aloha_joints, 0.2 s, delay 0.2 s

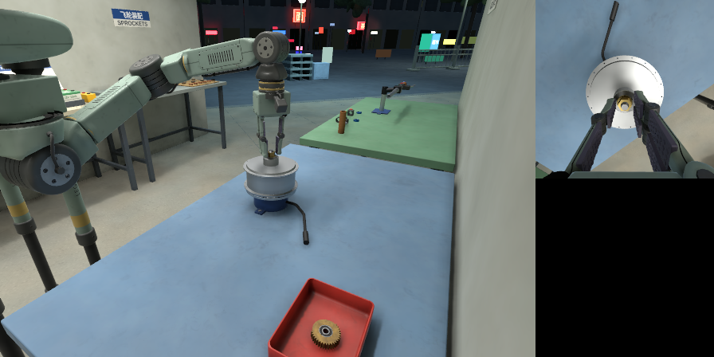R joints -81 114 80 87 66 100 48, 662 288 971, 0 0 -100, -85 -53 0, 28. Torso joints 570. Base. Camera 851 -433 1234, -24 87 -43, 96 26 0
[-1.417, 1.992, 1.405, 1.520, 1.151, 1.746, 0.835, 0.24, 0.570, 0.000, 0.000, 0.000]

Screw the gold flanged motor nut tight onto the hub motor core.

[-1.419, 1.991, 1.404, 1.519, 1.151, 1.745, -0.087, 0.24, 0.570, 0.000, 0.000, 0.000]
